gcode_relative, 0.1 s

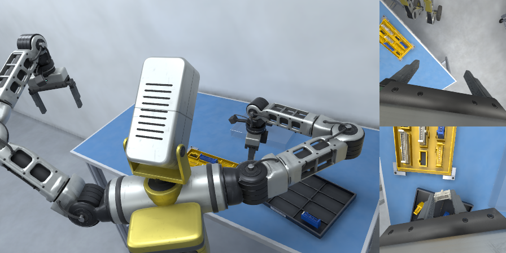R 368 -265 101, 5 15 -99, 94 -33 0, 38. L 347 328 440, 0 0 -100, 0 100 0, 110. Base. Camera -566 -153 927, 82 8 -57, -2 -99 -17

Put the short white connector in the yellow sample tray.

T1 G91 G1 X13.6 Y21.8 Z-0.8 A-0.3 B-0.2 C-10.7 S0.0
